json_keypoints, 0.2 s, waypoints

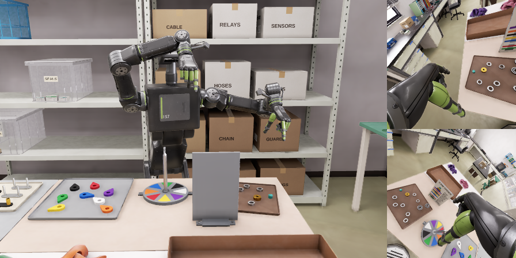R 427 14 464, 0 0 -100, 100 0 0, 72, tips 15 -12 123, 16 105 124, 6 43 75, -10 40 66, -21 39 60. L 458 397 236, 2 -27 -96, -96 -29 6, 72, tips 15 12 123, 15 -105 124, 6 -43 75, -10 -40 66, -21 -39 60. Base. Camera 1701 -311 642, -93 24 -26, 25 97 0
{"right": {"points": [427.3, 14.1, 584.2, 381.2, 13.9, 464.3, 472.8, 13.9, 464.1], "thumb": [15.1, -12.3, 123.0], "index": [15.6, 105.4, 123.8], "middle": [5.8, 43.2, 74.8], "ring": [-9.9, 40.4, 66.3], "little": [-21.2, 38.9, 59.7]}, "left": {"points": [455.2, 429.0, 351.4, 413.9, 383.6, 238.6, 501.6, 409.8, 233.1], "thumb": [15.1, 12.3, 123.0], "index": [15.1, -105.4, 123.7], "middle": [6.1, -43.4, 74.5], "ring": [-9.9, -40.1, 66.2], "little": [-21.3, -38.9, 59.8]}, "base": [0.0, 0.0, 0.000]}

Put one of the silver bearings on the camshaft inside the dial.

{"right": {"points": [426.8, 14.4, 584.6, 380.4, 14.0, 464.7, 472.6, 14.1, 464.5], "thumb": [14.9, -12.0, 123.1], "index": [15.5, 105.6, 124.0], "middle": [5.8, 43.3, 75.0], "ring": [-10.0, 40.6, 66.2], "little": [-20.9, 38.9, 59.7]}, "left": {"points": [487.1, 398.0, 305.7, 446.7, 346.4, 195.2, 533.2, 376.2, 187.8], "thumb": [15.0, 11.9, 123.1], "index": [15.0, -105.7, 124.2], "middle": [6.4, -44.0, 74.5], "ring": [-10.0, -39.9, 66.0], "little": [-21.0, -38.9, 59.8]}, "base": [0.0, -0.1, 0.000]}
